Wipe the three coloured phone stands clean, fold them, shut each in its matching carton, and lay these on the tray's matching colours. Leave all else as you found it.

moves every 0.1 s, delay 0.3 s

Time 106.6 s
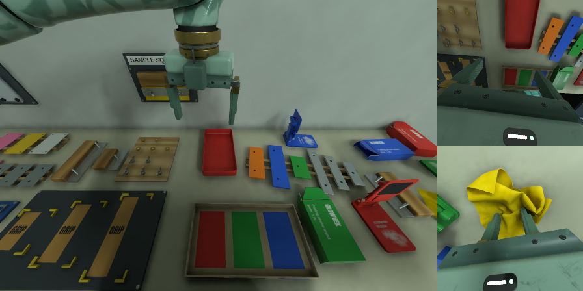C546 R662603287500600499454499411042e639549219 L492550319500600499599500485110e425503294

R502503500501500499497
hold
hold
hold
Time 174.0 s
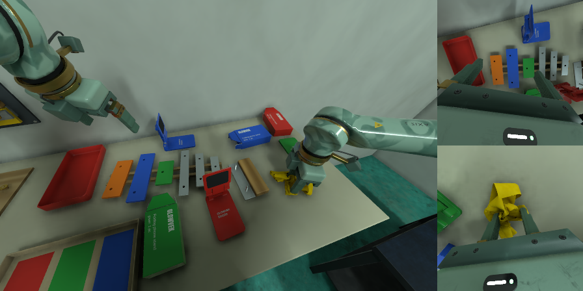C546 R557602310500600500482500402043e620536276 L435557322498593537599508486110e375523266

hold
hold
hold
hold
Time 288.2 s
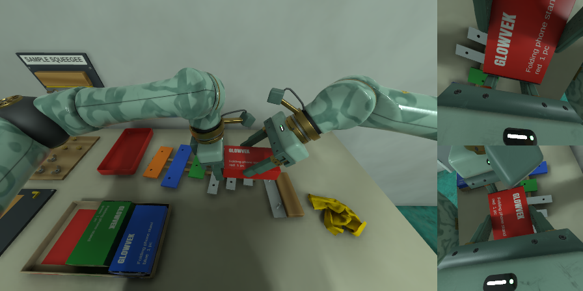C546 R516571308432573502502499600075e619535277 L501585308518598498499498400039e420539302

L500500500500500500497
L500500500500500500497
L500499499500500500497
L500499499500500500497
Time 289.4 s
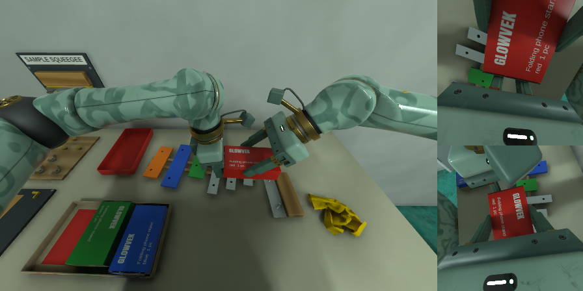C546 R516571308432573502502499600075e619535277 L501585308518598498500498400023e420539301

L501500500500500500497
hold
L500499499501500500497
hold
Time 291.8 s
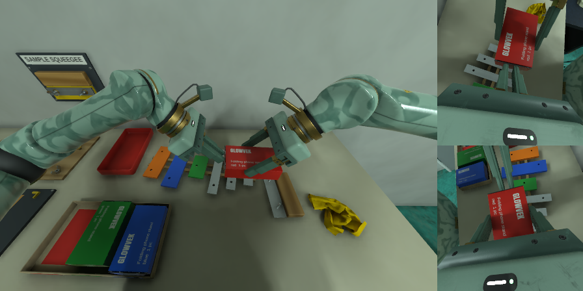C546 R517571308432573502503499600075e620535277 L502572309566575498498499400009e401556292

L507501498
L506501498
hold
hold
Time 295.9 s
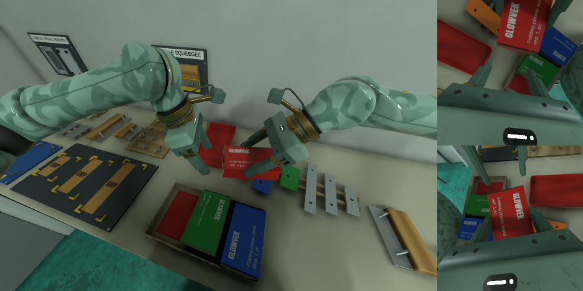C546 R516571308432573502502499600075e619535277 L493574309535594498499499400074e405540296

hold
R484504492500488500500 L482499498500500503500
R467509484501476499500 L463500497500500507500
R456512479501468498500 L448500497501500509500
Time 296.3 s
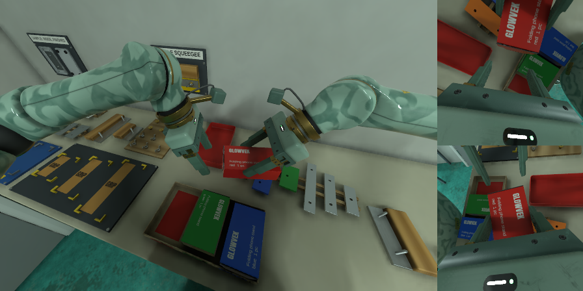C546 R516571308432573502502499600075e619535277 L493574309535594498499499400074e405540296

R454513477502465498500 L442499496501500510500
R454514476502463499500 L439499495501500511500
R454514477502463499500 L438499496500500512500
R455514477503463499500 L437499496500500512500
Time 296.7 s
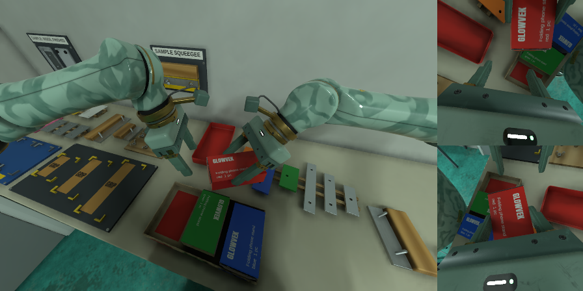C546 R507573303434574486479499598075e608537288 L483574309529596498499499400074e397537291

R457514478503464500500 L439499496500500512500
R461512481502468500500 L448499495500500510500
R469509485502473500500 L460498497501500508500
R483505491502484501500 L477499498
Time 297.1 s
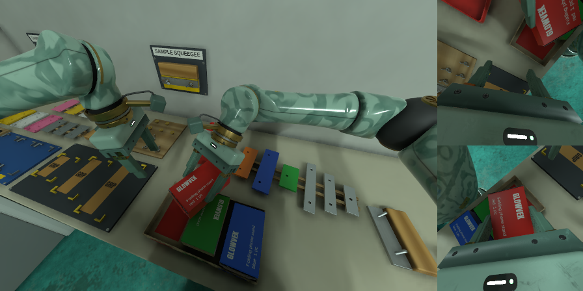C546 R485581292456576452425498566075e579539301 L453574307511599500499500400074e382534278

R495501497 L492499499500500502500
hold
hold
R501500503506500493500
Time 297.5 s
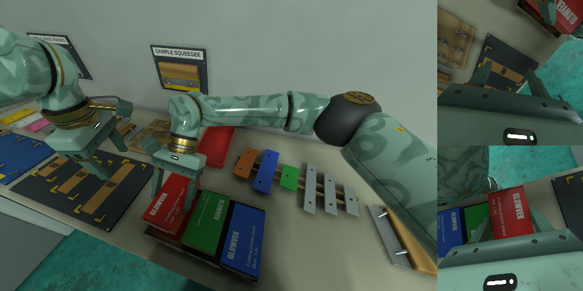C546 R472585286478577440405498532075e555538303 L436574306501600501499501400074e375533269

R502503505511499487500
R501508504510499489500
R500512502506500494500
R499510498
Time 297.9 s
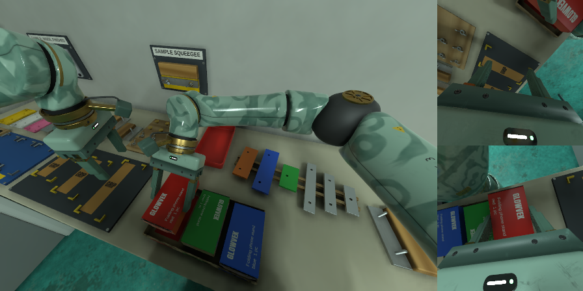C546 R472585287481580443405500532075e553536303 L436574306500600500499500400074e375533268

R497506494
R495502491
R495501490
R496502492499500501500
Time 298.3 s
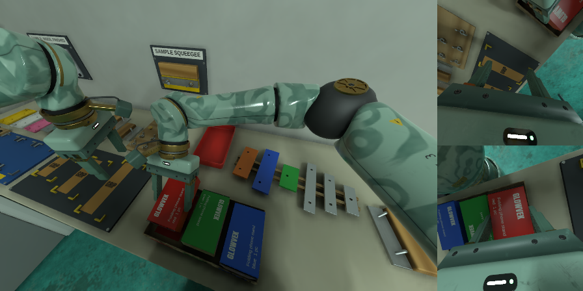C546 R471590287490587452405507532075e547533302 L436574306500600500499500400074e375533268

R497503494497500502500
R499504497496500504500
R501506499495499506500
R502506500495499506500
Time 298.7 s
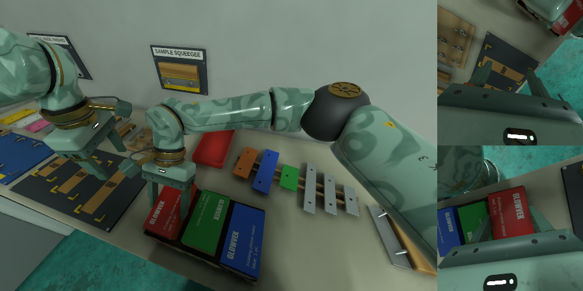C546 R469591284490587451405507532075e546534302 L436574306500600500499500400074e375533269

R502506500495500505500
R501506500495500505500
R501506500496500505500
R501504500498500503500
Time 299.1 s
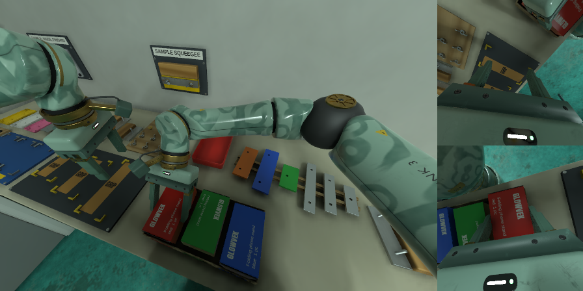C546 R469594283484582445405502530075e549540303 L436574306500600500499500400074e375533269

hold
hold
R500500499501500500510
R500500499501500500508
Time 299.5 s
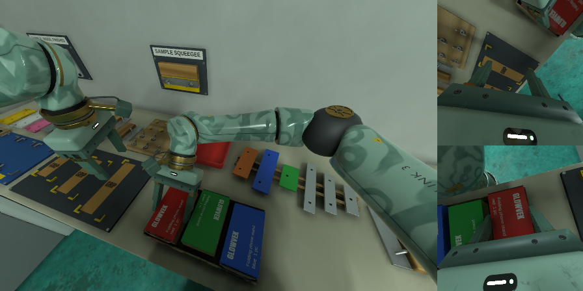C546 R470596284479577440405498531075e552545303 L436574306500600500499500400074e375533269

hold
R500500499
hold
hold
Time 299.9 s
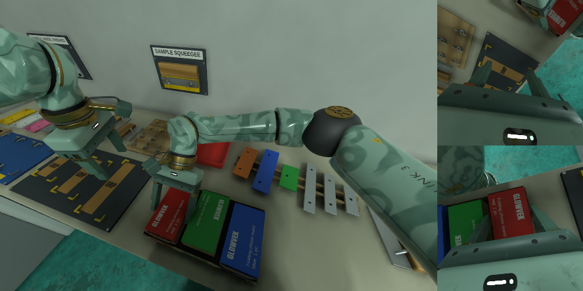C546 R470596284479577440405498531083e552545303 L436574306500600500499500400074e375533269

hold
R499484496
R497468490
R494458482
R492455476499500501500
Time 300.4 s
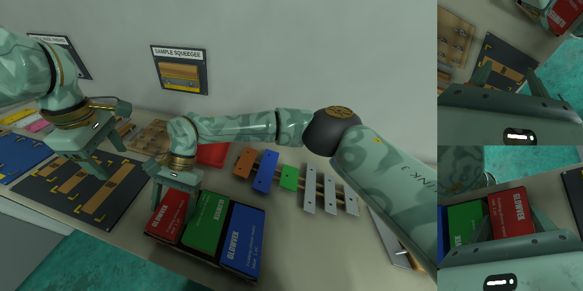C546 R470596284479578441405498530083e552545303 L436574306500600500499500400074e375533269

R492461477
R494470481
R497483489
R499494496
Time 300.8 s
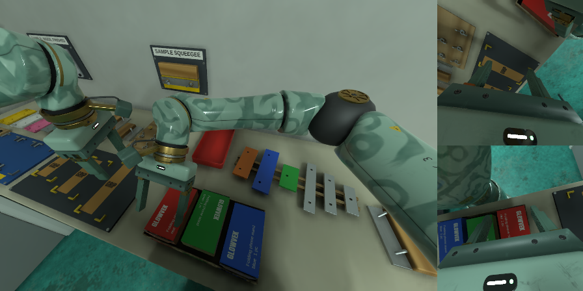C546 R468580277479578441405497531083e551536303 L436574306500600500499500400074e375533269

hold
hold
hold
hold
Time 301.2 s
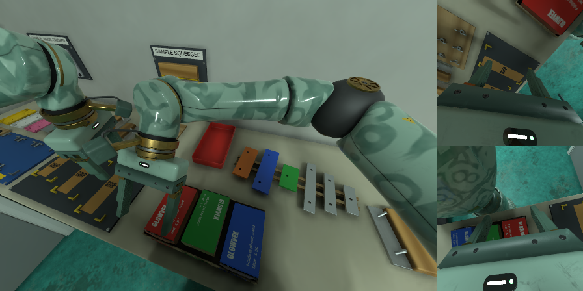C546 R466572272479577440405497530083e550532302 L436574306500600500499500400074e375533269

hold
hold
hold
hold
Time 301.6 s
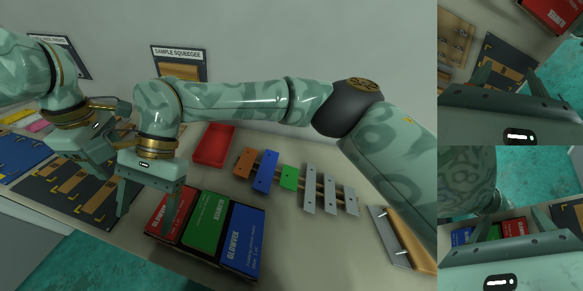C546 R466572272479577440405497530083e550532302 L436574306500600500499500400074e375533269

hold
hold
hold
hold
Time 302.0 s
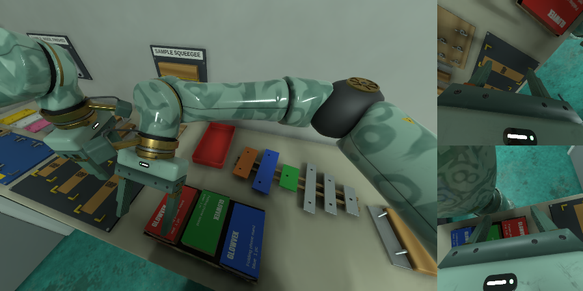C546 R466572272479577440405497530083e550532302 L436574306500600500499500400074e375533269

done
